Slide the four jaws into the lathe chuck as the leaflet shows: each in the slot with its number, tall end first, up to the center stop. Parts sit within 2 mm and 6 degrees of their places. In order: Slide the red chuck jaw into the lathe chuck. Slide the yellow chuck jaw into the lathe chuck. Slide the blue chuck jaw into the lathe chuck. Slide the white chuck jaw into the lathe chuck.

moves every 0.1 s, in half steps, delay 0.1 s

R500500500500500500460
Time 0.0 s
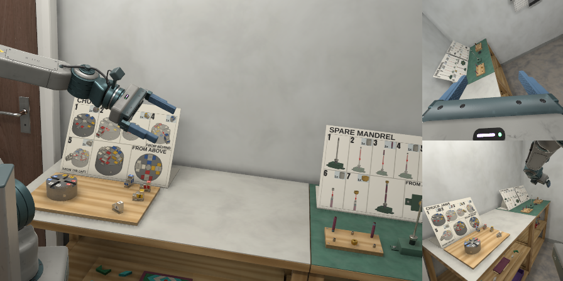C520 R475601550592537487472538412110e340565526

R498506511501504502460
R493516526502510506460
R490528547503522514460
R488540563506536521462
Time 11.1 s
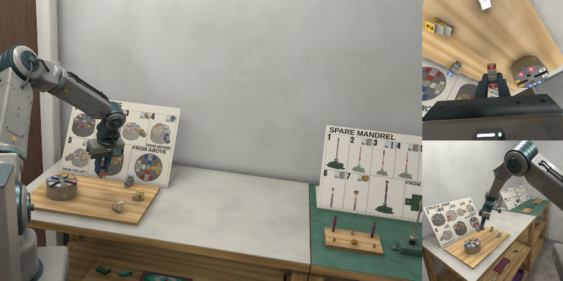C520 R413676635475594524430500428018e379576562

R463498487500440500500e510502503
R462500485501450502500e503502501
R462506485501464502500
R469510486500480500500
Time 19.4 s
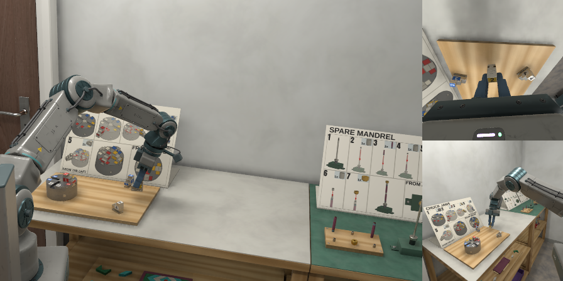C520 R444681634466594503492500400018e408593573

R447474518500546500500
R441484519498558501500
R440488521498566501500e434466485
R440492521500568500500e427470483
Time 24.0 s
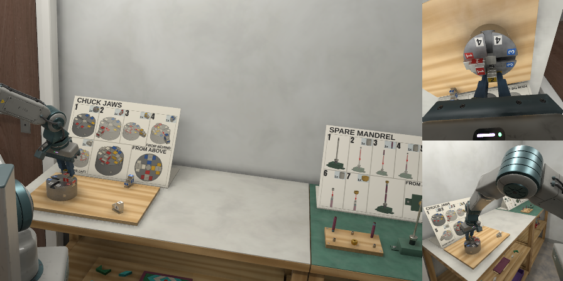C520 R387682641512593534406500535018e338589553

hold
hold
R499502496498500501512
hold
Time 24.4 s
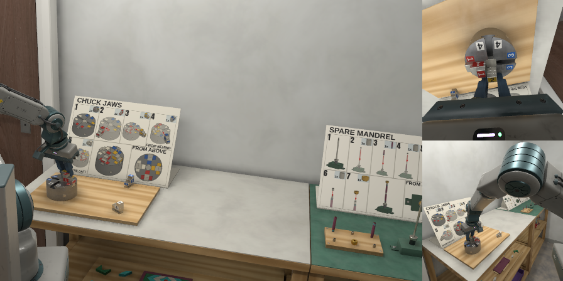C520 R387682640512593534406500535018e338588553

hold
hold
R502496499
R502478499
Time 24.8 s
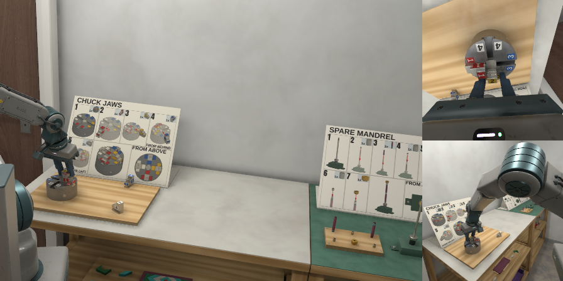C520 R387682639512594533406500535030e338588553

R503456501
R506430504
R516418507e507474484
R535426514500502500500
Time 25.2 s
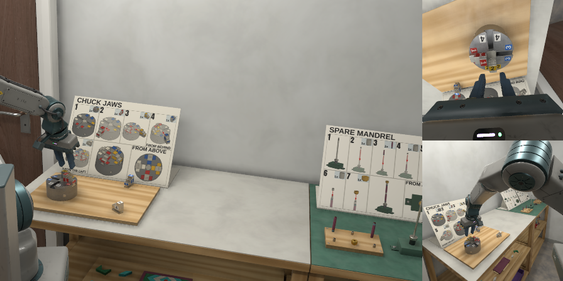C520 R388670640512594533406499535030e340583550

R558446523
R583478532500502500500
R601506538500502500500
R611526543e569534568
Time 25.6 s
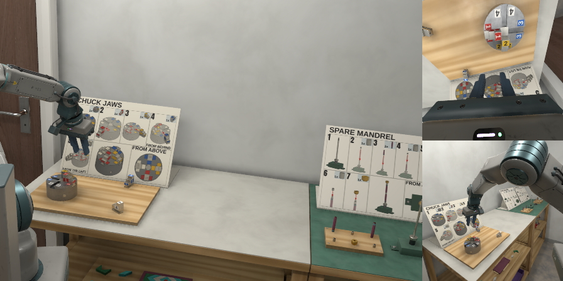C520 R407664647513594533407500537030e350583557

R616534545500502500500
R616538545500504500500
R610542541
R590552534502502499500e570550548
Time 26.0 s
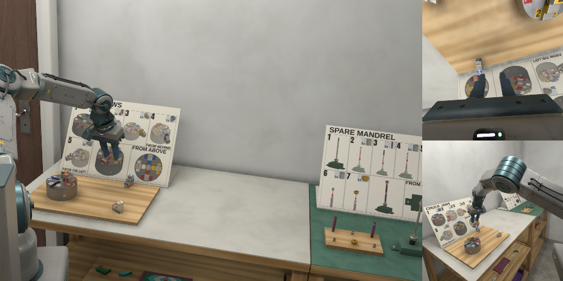C520 R428672655513594532408500538030e367592571

R568558525e551550538
R538556515
R518544508
R503526503
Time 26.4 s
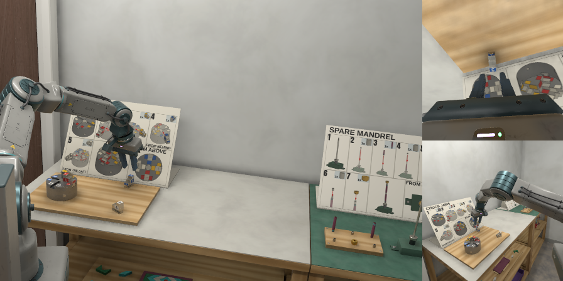C520 R438683659513594532408500539030e375601577

hold
R500500500
hold
R500502500
R497512499500502500500
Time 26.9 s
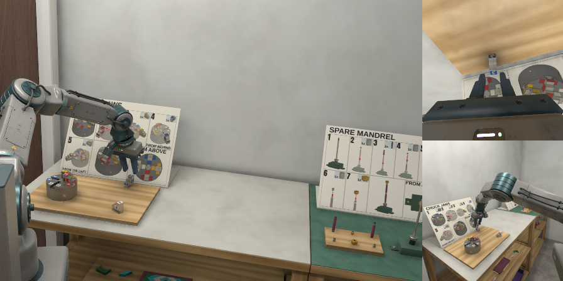C520 R437684659514594533408500539030e375601577

R496526500
R497534499
R500536500
R500532500
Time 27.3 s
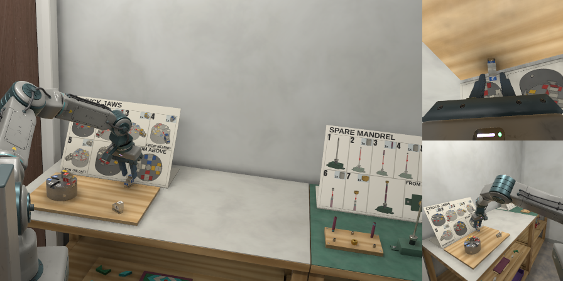C520 R437690659514594532408500539030e375604578

R500524500
R500512500
hold
hold
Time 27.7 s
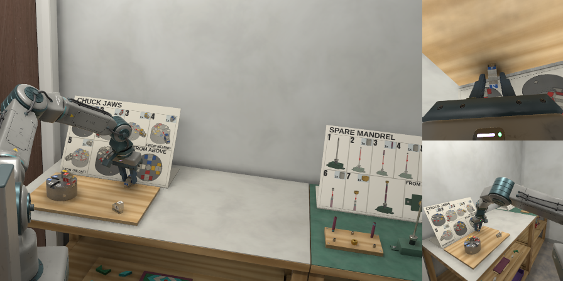C520 R437693659514594532408500539030e375606579

R499500498500500500470
hold
R500500500
hold
R500498500
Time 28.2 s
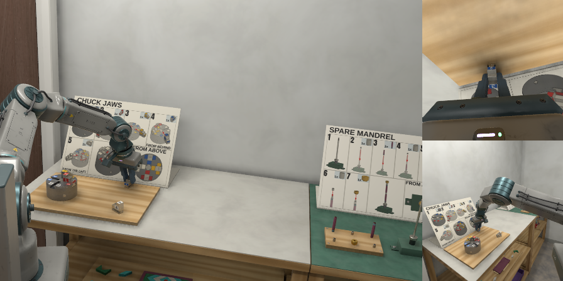C520 R437693659514594532408500539018e375605579

R500480500
R498460501e493486494
R493444498500502500500e485478489
R481440496500506500500e477474485
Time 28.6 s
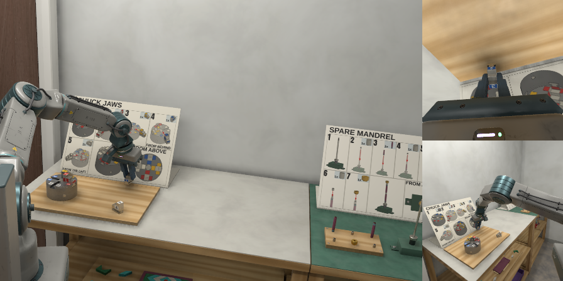C520 R436685659514594532408500540018e374603577

R457446489500516500500e451476478
R433458483500530500500
R416472481500546500500
R413482480499558498500
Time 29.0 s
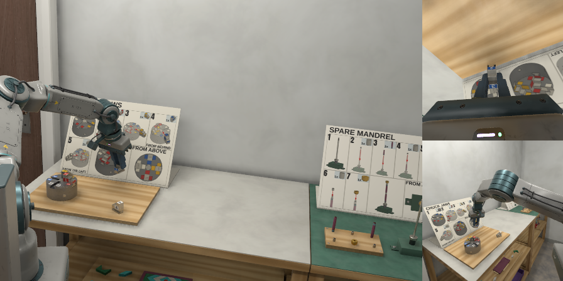C520 R422677656521594528422499562018e360599572

R413488480497564499500
R411488481500566500500e419548478
R411490481500568500500
R411490481500568500500
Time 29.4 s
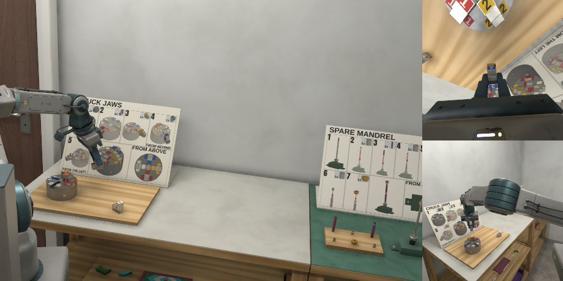C520 R405675652531594517453500588018e343608567

R411490481500566500500
R413490480500566500500
R410490479500566500500e476534494
R413492480500566500500
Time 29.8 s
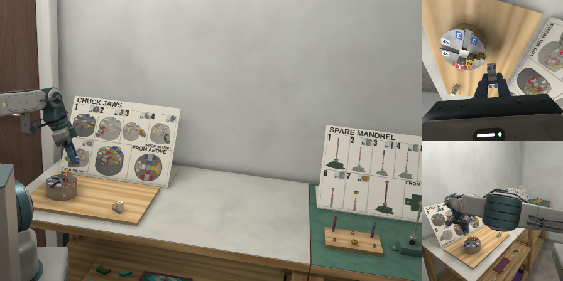C520 R387673648536593501499499600018e336615564

R414500482500558500500
R423508483500546500500
R444518487498530501500
R467524491499516503500
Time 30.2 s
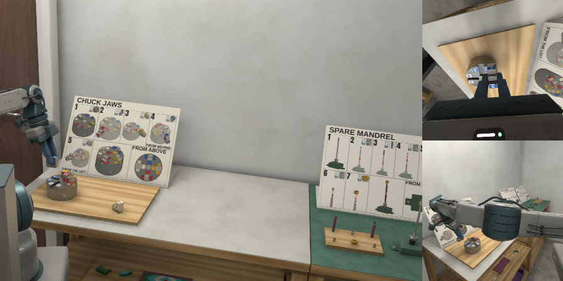C520 R370675644534593488534500594018e334619564

R488518496501506502500
hold
R498500501
hold
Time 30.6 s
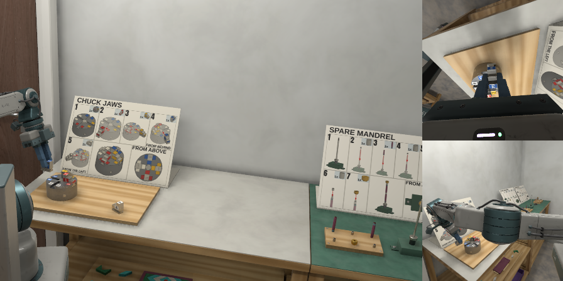C520 R369677644533594489535499594018e333620564

R499500498
R495500487
R491500476
R490506474499502498500e475506480
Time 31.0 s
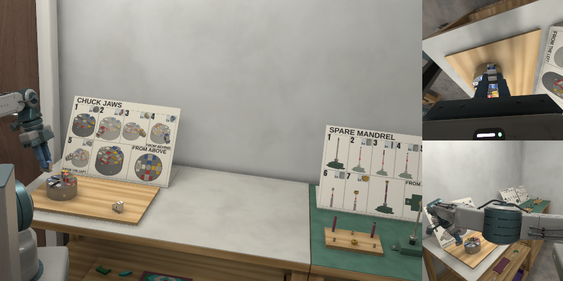C520 R368678641533594489535499594018e331619562

R495514481e479516485
R503520490e488516492
R507516495e497504497
R509512495e499500498
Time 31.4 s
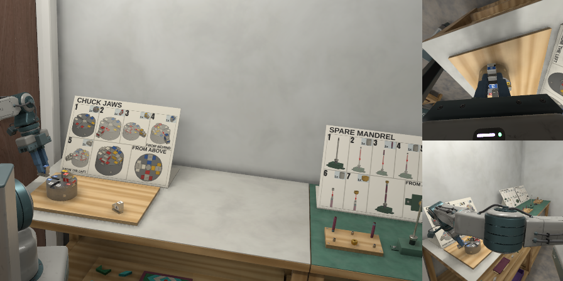C520 R368681638534593488536499593018e328622560

R507506497e499500498
R506504498e497506497
R504504499e497506497
R504506499e500502500
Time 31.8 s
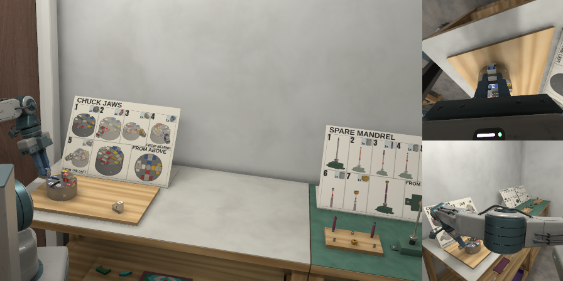C520 R369682638533594488535499593018e328622560

R504506499
hold
R504502499
R506500498
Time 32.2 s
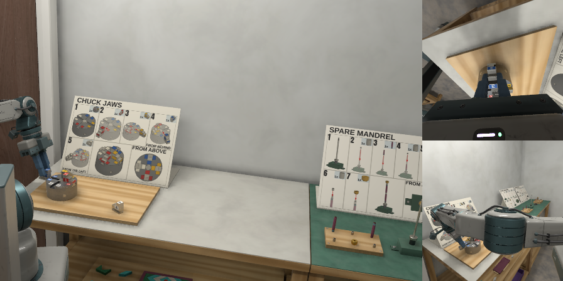C520 R369683638534593488536499593018e328622560

hold
R504500500
hold
hold
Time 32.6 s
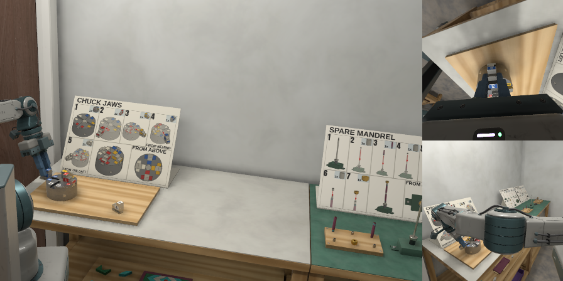C520 R370683638534593488536499593018e328622560

hold
R507500497500500500508
R515500494
R524500491
R526500490
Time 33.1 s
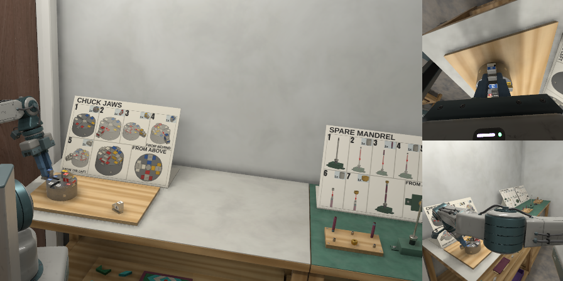C520 R372683637534593488536499593018e328622560

R528500489
R524500491
R519500493
R511500496
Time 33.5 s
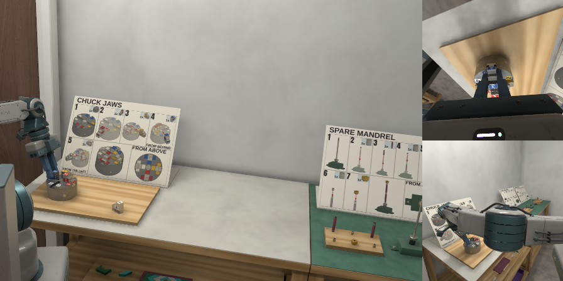C520 R377683635534593488536499593018e328620559

R507500497
R504500499
hold
hold
R504500499499500498512
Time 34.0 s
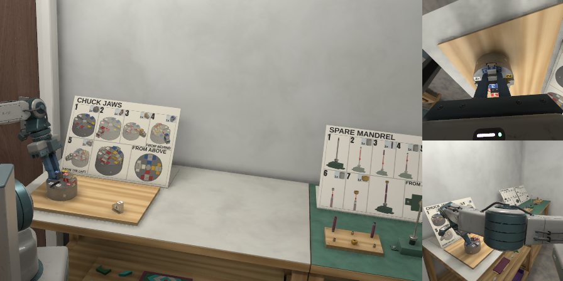C520 R378683635533593488535499594018e328620559

hold
hold
R498500501
R498488501
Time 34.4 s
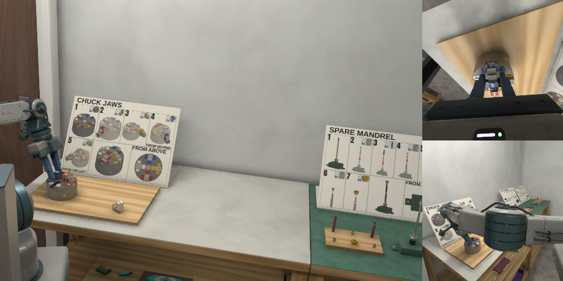C520 R379683634534593488536499593030e328620559

R500468500e500486496
R506444498e502476495
R514430492501502502500e507464497
R537434484501508502500e509466496
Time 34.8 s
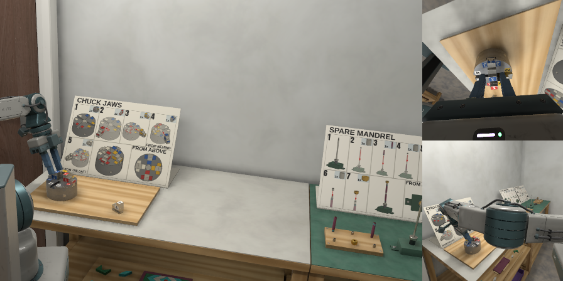C520 R380673634534593488536499593030e329616559

R566452470500514500500
R589480459500518500500
R606502453501520502500
R615516449499522503500e530496523
